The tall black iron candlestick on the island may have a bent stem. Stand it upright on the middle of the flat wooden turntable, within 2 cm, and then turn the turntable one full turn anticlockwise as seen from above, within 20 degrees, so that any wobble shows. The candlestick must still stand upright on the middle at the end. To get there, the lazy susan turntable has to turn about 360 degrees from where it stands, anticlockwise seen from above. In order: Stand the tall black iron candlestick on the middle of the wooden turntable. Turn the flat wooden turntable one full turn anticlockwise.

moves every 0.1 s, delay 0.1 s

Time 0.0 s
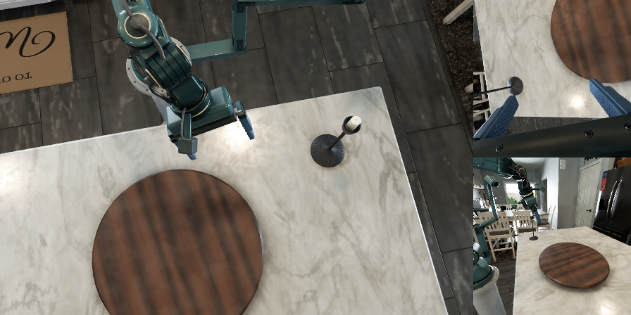C577 R493683300531591473407524472110

hold
R503500501500499500500
R508500503500498501500
R517500505499495502500
R526500508498492502500
R536500511497490503500
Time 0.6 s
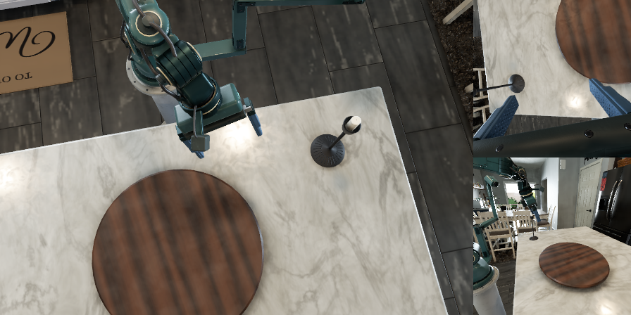C577 R499683301531591474408522467110

R544500514497488504500
R548500515496488504500
R549500515496488504500
R549500514496489503500
R549500514496490503500
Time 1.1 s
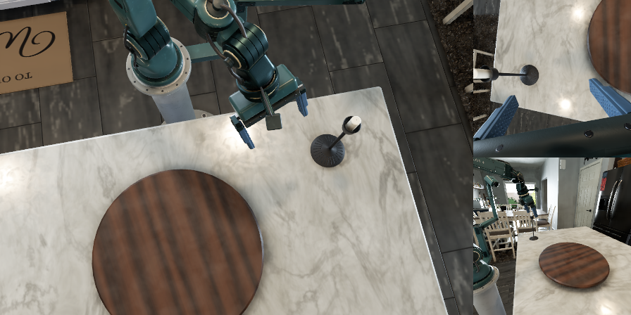C577 R523683309530592474416512447110

R549499514495490503500
R550499514495491503500
R545500513496492502500
R538500511497494502500
R529500508497496501500
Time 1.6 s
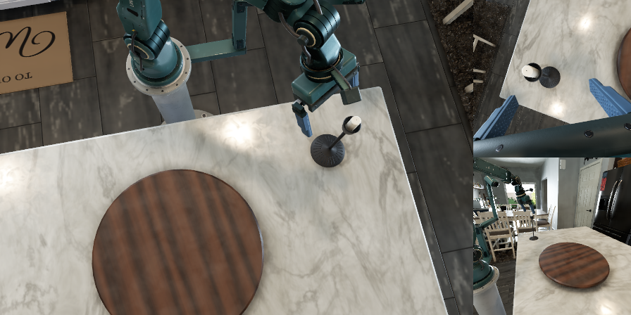C577 R548683317529591472426503433110

R519500506498497500500
R510500503499498500500
hold
hold
hold
R501503499
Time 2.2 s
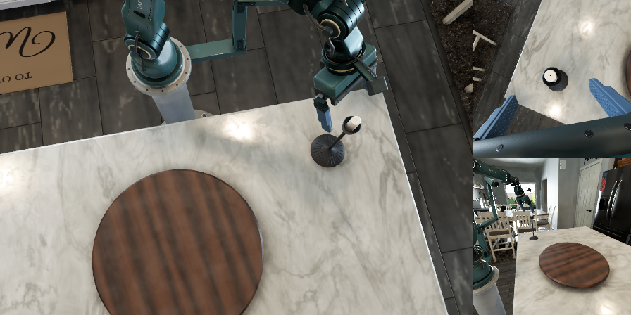C577 R555683319529591470428500430110

R502506497499500499500
R504512495
R507518493498500498500
R509524490497500498500
R510526488497501497500
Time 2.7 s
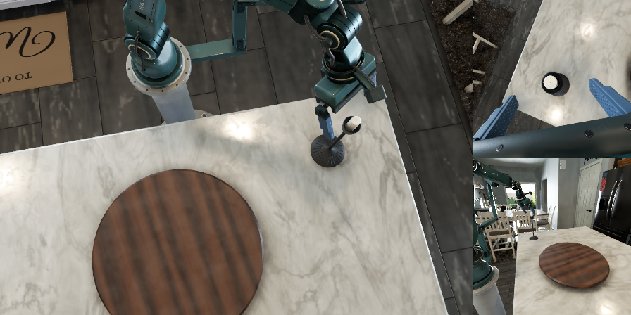C577 R558690316531590468428500430110

R510525489498501497500
R508521491498500498500
R505514494
R503508497499500499500
hold
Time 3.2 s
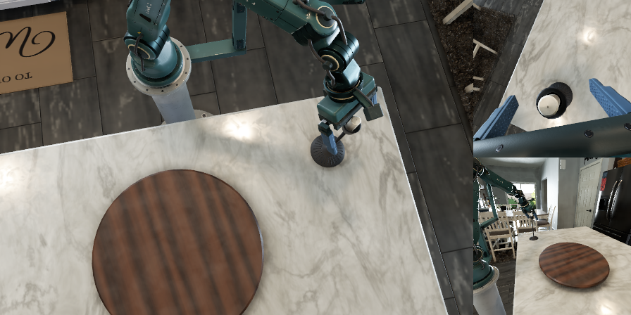C577 R562700312534587465428500431110

hold
R500500500
hold
R500500500500500500460
R500500500500500500460
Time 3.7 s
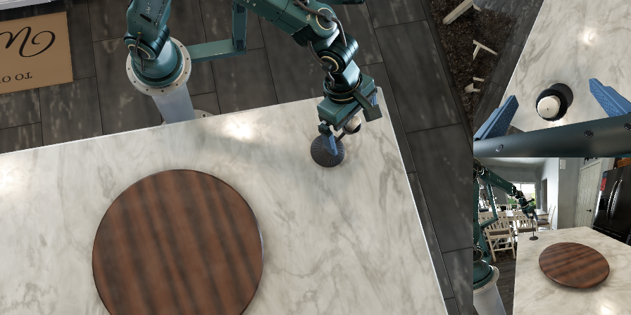C577 R562701311534587464428500431110

R500500500500500500460
hold
hold
R500500500500500500460
R500500500500500500460
R500500500500500500460
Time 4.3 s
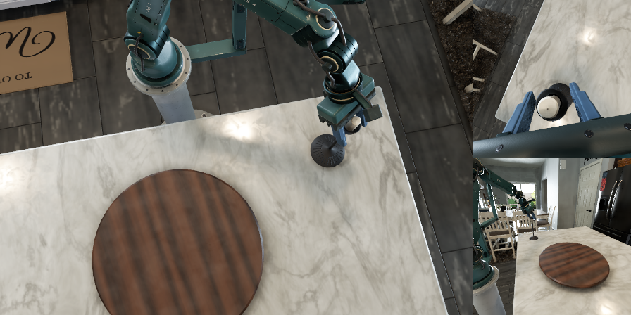C577 R562701311534587464428500431043

R500500500500500500465
hold
R500499500
R500495500
R500489500
R500479499
R498471498
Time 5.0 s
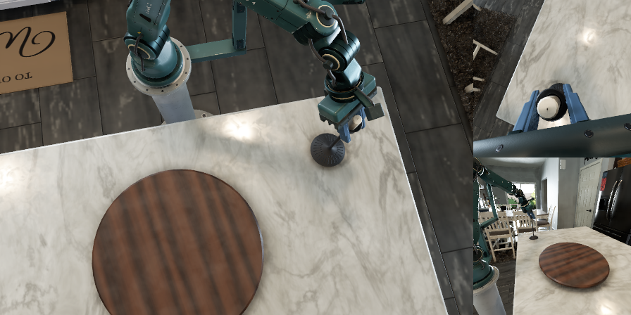C577 R562698311534587465428500431035

R493470496499501499500
R488474492499503499500
R481480486500505500500
R473486481500507500500
R464493475500509500500
